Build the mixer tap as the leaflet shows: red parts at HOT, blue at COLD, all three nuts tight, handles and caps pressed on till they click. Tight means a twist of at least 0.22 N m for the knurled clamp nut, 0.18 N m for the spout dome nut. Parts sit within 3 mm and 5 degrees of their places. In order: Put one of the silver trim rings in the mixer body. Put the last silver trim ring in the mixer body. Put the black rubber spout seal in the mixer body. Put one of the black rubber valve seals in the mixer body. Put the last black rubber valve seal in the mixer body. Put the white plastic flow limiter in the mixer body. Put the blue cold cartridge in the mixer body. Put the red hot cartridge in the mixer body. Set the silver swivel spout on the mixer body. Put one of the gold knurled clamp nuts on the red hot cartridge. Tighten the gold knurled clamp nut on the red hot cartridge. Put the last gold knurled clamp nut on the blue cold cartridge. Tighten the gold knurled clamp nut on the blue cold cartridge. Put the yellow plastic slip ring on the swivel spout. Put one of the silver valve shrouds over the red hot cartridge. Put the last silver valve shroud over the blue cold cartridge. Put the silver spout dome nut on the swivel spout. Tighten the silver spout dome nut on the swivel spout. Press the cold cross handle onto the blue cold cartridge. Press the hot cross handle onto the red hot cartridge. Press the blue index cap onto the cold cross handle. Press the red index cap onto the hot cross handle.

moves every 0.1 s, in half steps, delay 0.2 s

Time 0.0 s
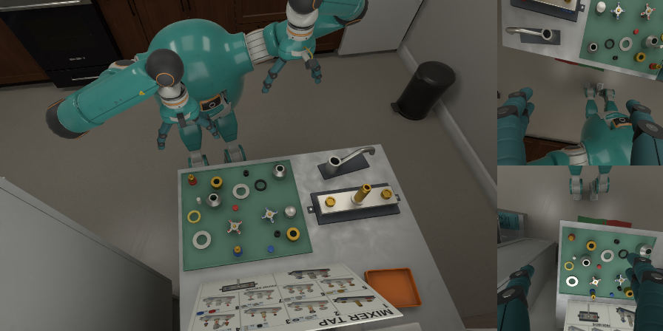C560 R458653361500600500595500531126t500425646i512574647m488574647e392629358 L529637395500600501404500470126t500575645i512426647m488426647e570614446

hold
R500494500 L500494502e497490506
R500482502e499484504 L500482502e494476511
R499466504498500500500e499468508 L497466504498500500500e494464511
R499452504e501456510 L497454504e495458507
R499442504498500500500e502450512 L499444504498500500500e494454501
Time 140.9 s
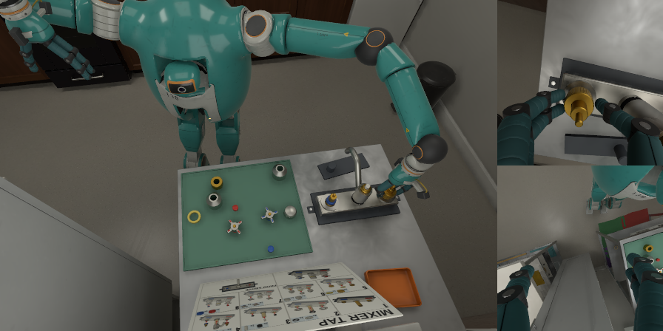C560 R379621393500600501599500488126t500425646i512574647m488574647e323592432 L608700344501600501408501460041t500530645i512471646m488471647e581621410

L502500500500392500500
L500500500500392500500
L500500500498392500500e498492498
L502500500498392500500
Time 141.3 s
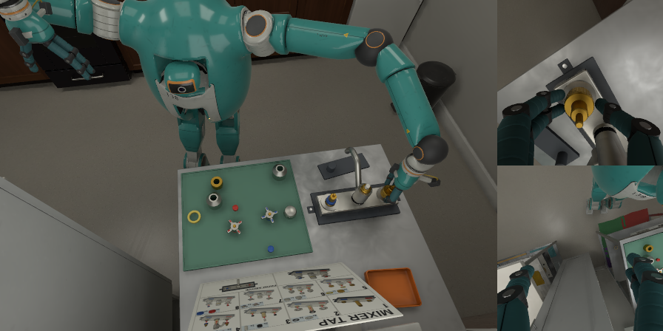C560 R379621393500600501599500488126t500425646i512574647m488574647e323592432 L609700344501600502465502407041t500530645i512471646m488471647e581621409

L502498500500394500500
L502502502500392500500
L500500500500392500500
L500500500500392500500
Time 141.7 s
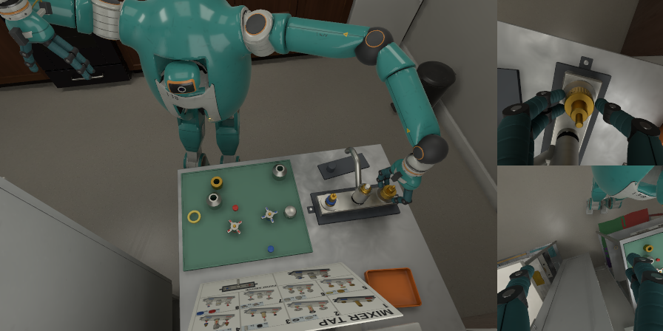C560 R379621393500600501599500488126t500425646i512574647m488574647e323592432 L609700344501600501542501409041t500530645i512471646m488471647e580620409

L500500500500392500500
L502500500498402500500
L500500500498436500500
hold
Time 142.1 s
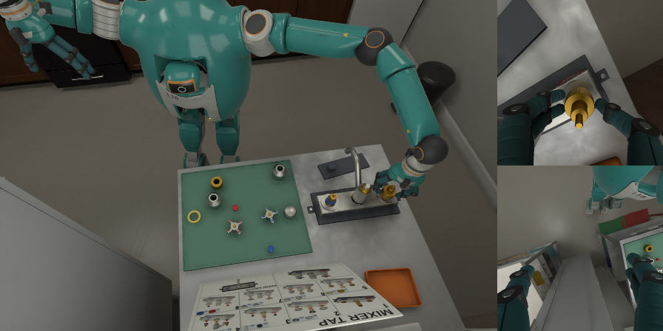C560 R379621393500600501599500488126t500425646i512574647m488574647e323592432 L609700344501600502594499467041t500530645i512471646m488471647e580620409

hold
hold
L500500500500506500500t500492500i500508500m500509500
L500500500500514500500t500497500i500502500m500503500
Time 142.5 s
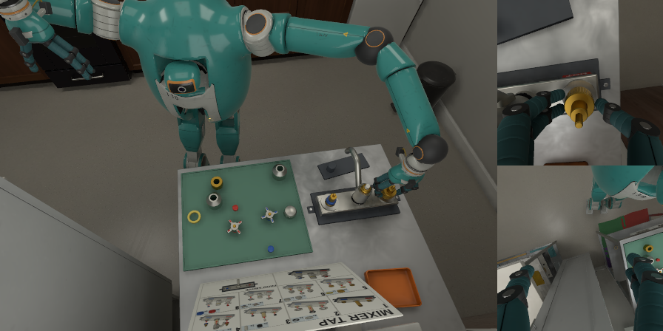C560 R379621393500600501599500488126t500425646i512574647m488574647e323592432 L609700344501600501600499494041t500530645i512471646m488471647e580620409

L500500500500532500500t500487497i500510498m500510498
L500500500502552500500t500477491i500517494m500517494
L500500500502578500500t500470486i500523492m500524491e496496497
L500498500500602500500
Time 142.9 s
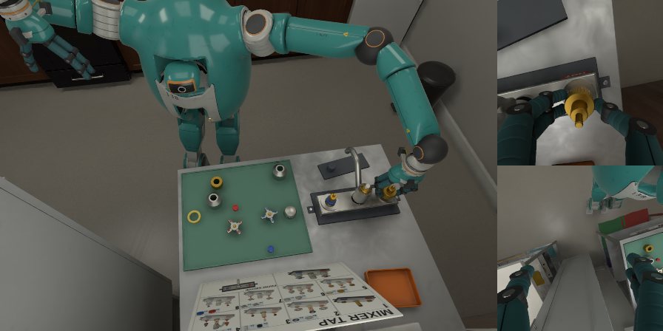C560 R379621393500600501599500488126t500425646i512574647m488574647e323592432 L609700344501600501598499482034t500526645i512475646m488475647e580620409

L500498500500614500500t500475490i500519494m500520493
L500498500500614500500t500478492i500518495m500519494
L498498500500614500500t500475490i500520494m500521493
L498498500500614500500t500472487i500523492m500524491
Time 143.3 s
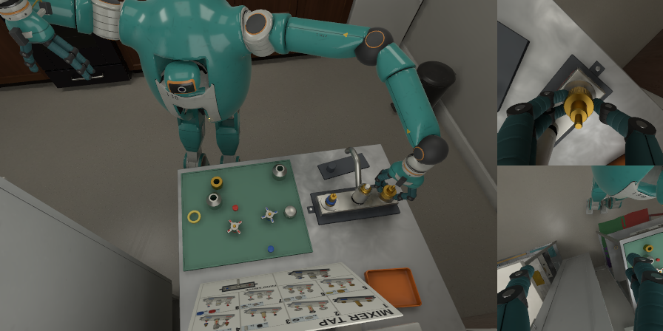C560 R379621393500600501599500488126t500425646i512574647m488574647e323592432 L609700344501600501565500424030t500524644i512476646m488476646e580620409

L500498500500616498500t500474489i500520493m500521493
L500498500500616500500t500472487i500522492m500523491
L500498500500614500500t500470486i500523491m500524491
L500498500500614500500
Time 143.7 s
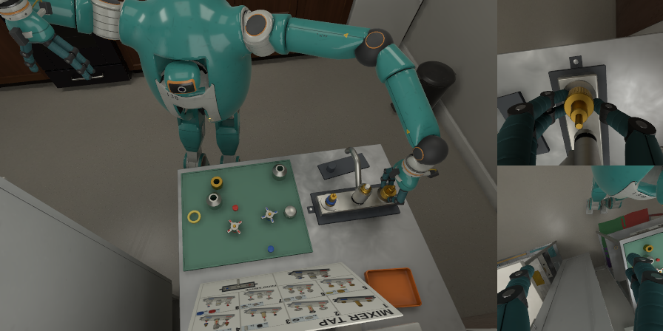C560 R379621393500600501599500488126t500425646i512574647m488574647e323592432 L609700344501600502486502401030t500524645i512477646m488477646e580621409

L500498502500614500500e500494502
L500498502500608500500
L500498500500568500500
L500498500500524500500t500476490i500519494m500520493
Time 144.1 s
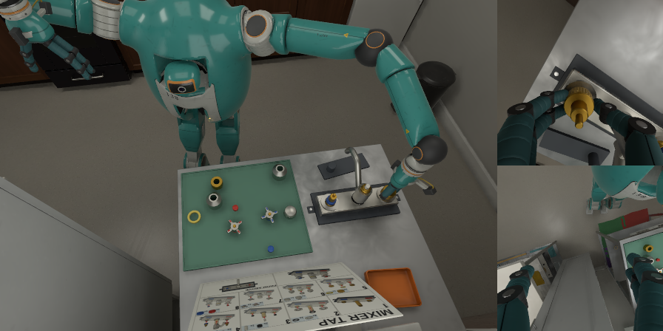C560 R379621393500600501599500488126t500425646i512574647m488574647e323592432 L608700344501600501416502445030t500524644i512477646m488477646e581621410

Lt500478491i500517494m500518494
Lt500475490i500520494m500521493
Lt500472488i500522492m500523492
Lt500470486i500523491m500524491
L500498500500510500500
L500498500500524500500
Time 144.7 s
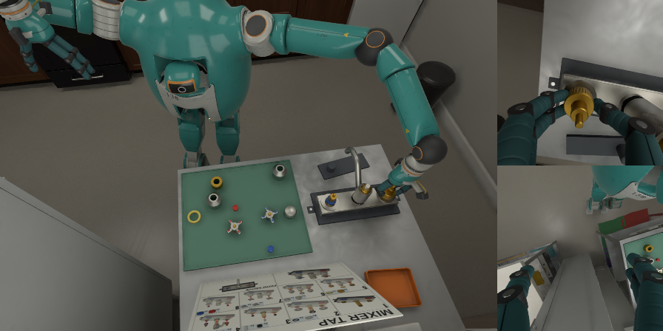C560 R379621393500600501599500488126t500425646i512574647m488574647e323592432 L608700344501600501404501472030t500524645i512476646m488477646e581621410

L500498500500532500500
L500498500500536500500
L500498500500538500500
L500498500500536500500
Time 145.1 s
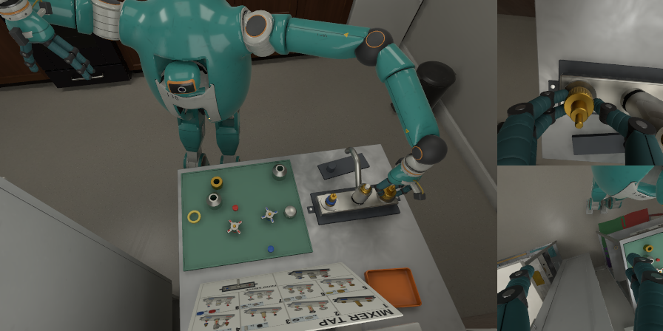C560 R379621393500600501599500488126t500425646i512574647m488574647e323592432 L608700344501600501401501483030t500524644i512477646m488477646e581621410

L500498500500528500500
L500498500500516500500
hold
hold
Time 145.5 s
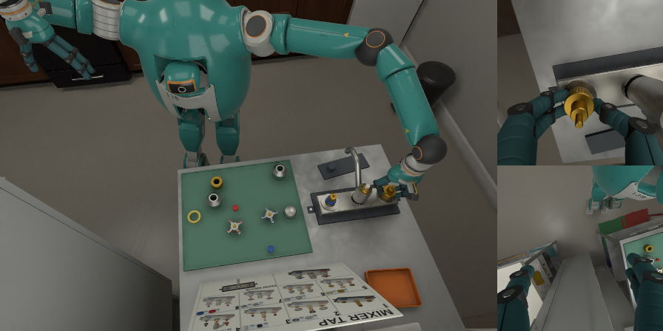C560 R379621393500600501599500488126t500425646i512574647m488574647e323592432 L608700344501600501400501508030t500524644i512476646m488477646e581621410

Lt500477491i500518494m500518494
Lt500492498i500506499m500506499
Lt500501500i500499500m500499500
Lt500502500i500498500m500498500
Lt500503500i500497500m500497500
Lt500503500i500496500m500496500
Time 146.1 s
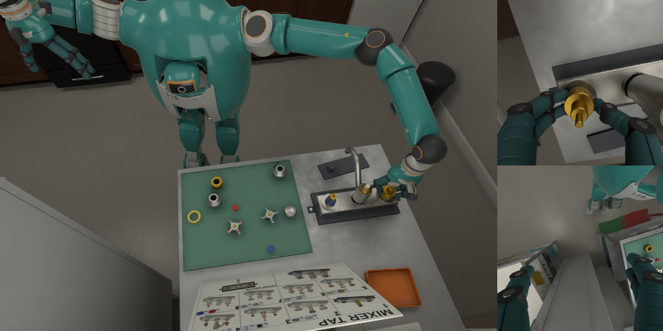C560 R379621393500600501599500488126t500425646i512574647m488574647e323592432 L609700344501600501401501512032t500525645i512475647m488476647e581621410

Lt500505500i500496500m500494500
Li500496500m500496500
hold
Lm500499500
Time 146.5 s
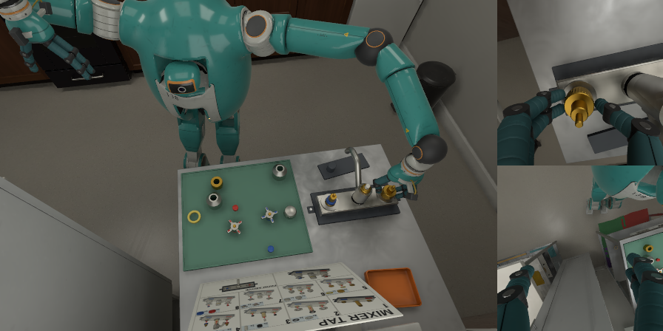C560 R379621393500600501599500488126t500425646i512574647m488574647e323592432 L609700344501600501401501512040t500529645i512472647m488472647e581621410

L500496500
L498474500
L492446501
L475424502
L453418505
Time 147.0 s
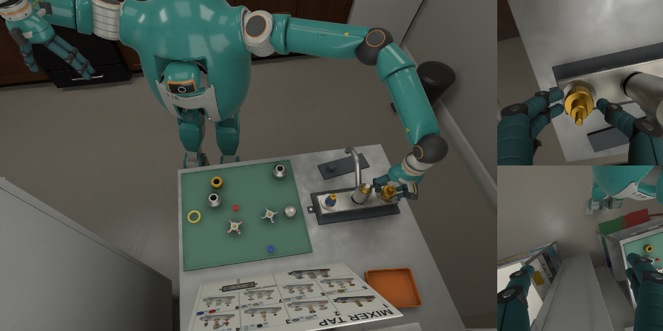C560 R379621393500600501599500488126t500425646i512574647m488574647e323592432 L608698344501600501401501513046t500532645i512469647m488469647e581620411

L428428508
L408446509
L396466509
L391482510502500502500
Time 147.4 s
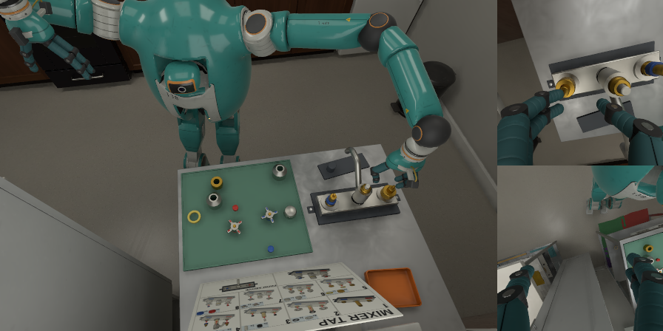C560 R379621393500600501599500488126t500425646i512574647m488574647e323592432 L599682345501600501401501512046t500532645i512469647m488469647e582613417

L389496510
L389508510
L389518510
L391524510
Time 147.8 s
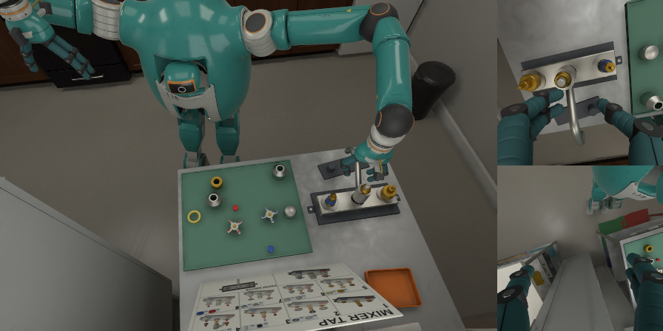C560 R379621393500600501599500488126t500425646i512574647m488574647e323592432 L576677347502600501401502512046t500532645i512469647m488469647e582611420

L391524510e492502469
L393524511
L392524508
L393530511
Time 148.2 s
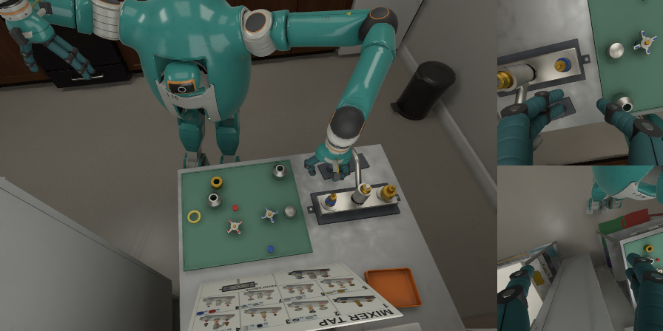C560 R379621393500600501599500488126t500425646i512574647m488574647e323592432 L552682349502600501401502512046t500532645i512469647m488469647e581611416

L393524511502500502500
L393524511
L396524509e462516432
L394524509e456516429
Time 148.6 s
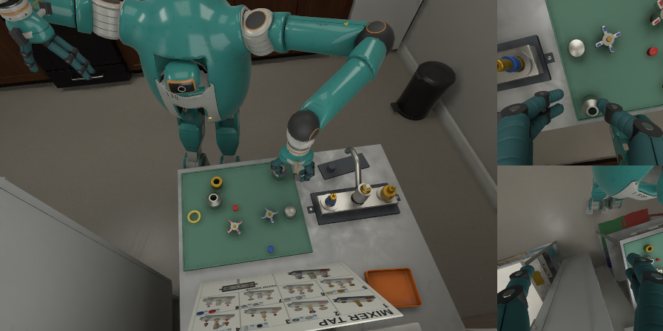C560 R379621393500600501599500488126t500425646i512574647m488574647e323592433 L529687351501600501401501512046t500532645i512469647m488469647e577615405

L393526511e448520428
L394526509500500500500
L394524509
L396526509
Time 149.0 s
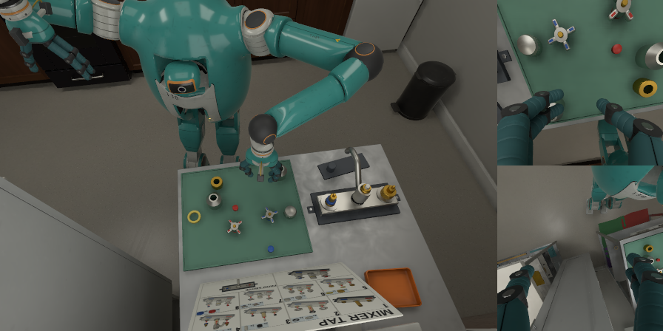C560 R379621393500600501599500488126t500425646i512574647m488574647e323592432 L509692353501600501401501512046t500532645i512469647m488469647e568619390

L398526509
L404526508
L428528506
L455526504e457514476
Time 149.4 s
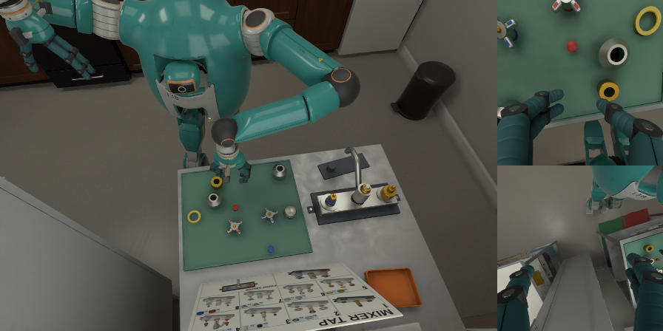C560 R379621393500600501599500488126t500425646i512574647m488574647e323592432 L485698355501600501401501512046t500532645i512469647m488469647e552625375

L480516501
hold
hold
L500500502
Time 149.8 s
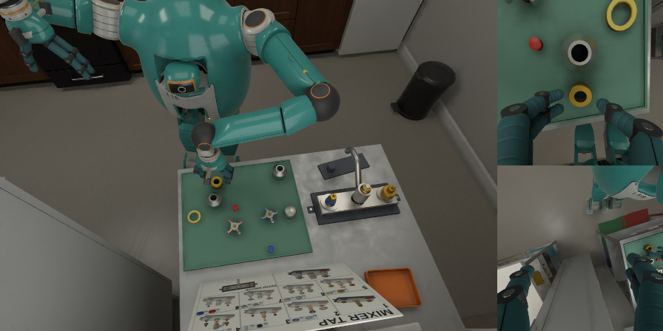C560 R379621393500600501599500488126t500425646i512574647m488574647e323592432 L471703356501600501401501512046t500532645i512469647m488469647e542629369

hold
hold
L500512500
L498524502
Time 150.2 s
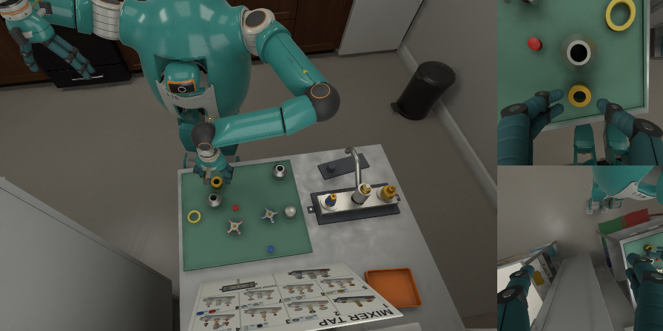C560 R379621393500600501599500488126t500425646i512574647m488574647e323592432 L471704356501600501401501512046t500532645i512469647m488469647e542629369

L498528502
L500526502
L500520500
L500514500
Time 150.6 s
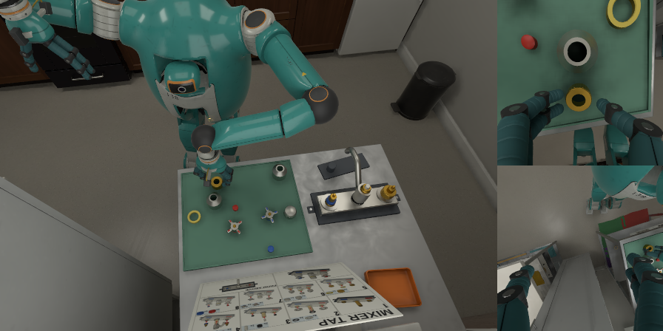C560 R379621393500600501599500488126t500425646i512574647m488574647e323592432 L471708356501600501401501512046t500532645i512469647m488469647e541631369

hold
L500502500
hold
hold
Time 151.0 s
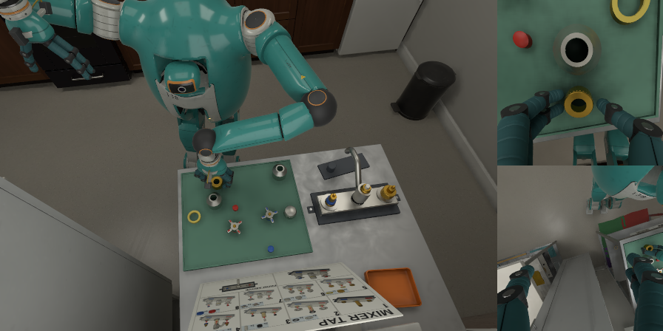C560 R379621393500600501599500488126t500425646i512574647m488574647e323592432 L471711356501600501401501512046t500532645i512469647m488469647e541633369

Lt500497501i500504500m500504500
Lt500489501i500512500m500512500
Lt500489500m500512500
Lt500497499i500502499m500503499
Lt500489495i500507497m500508496
Lt500477490i500516494m500517493
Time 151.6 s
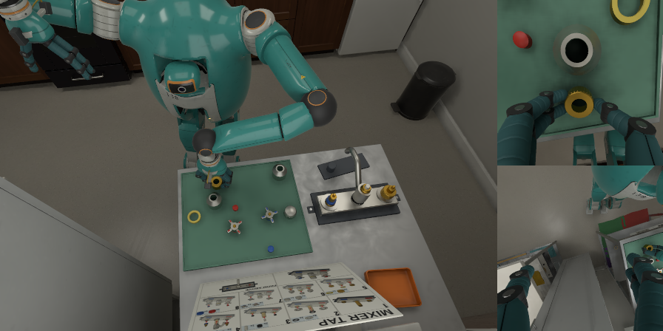C560 R379621393500600501599500488126t500425646i512574647m488574647e323592432 L471711356501600501401501512034t500526646i512475647m488475647e541633369

Lt500470486i500522492m500523491
L500492500t500472487m500522492
L504484501500498500500t500471487i500524491m500524491
L519474497498484500500
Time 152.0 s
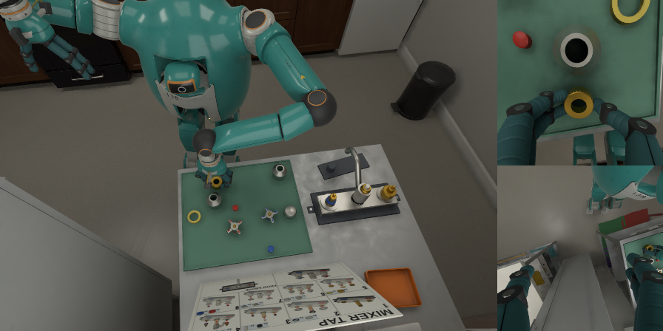C560 R379621393500600501599500488126t500425646i512574647m488574647e323592432 L471711356501600501401501512031t500524644i512476646m488476646e541633369

L540468492498464500500t500472488
L563468485500440500500
L577472483502422500500
L585474482500412500500
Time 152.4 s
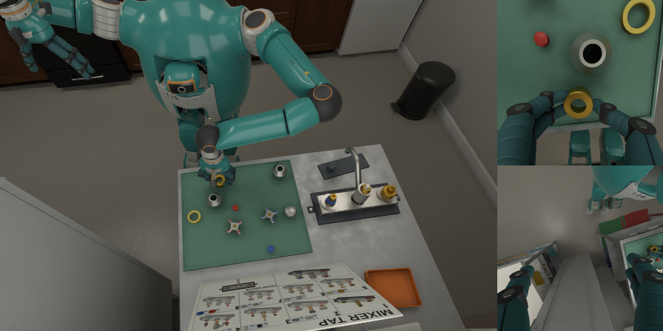C560 R379621393500600501599500488126t500425646i512574647m488574647e323592432 L475706355501600500400501499030t500523644i512476646m488476646e546630371

L587474483500410500500e559470549
L585474482500412500500
L584474482500412500500
L585476482500410500500
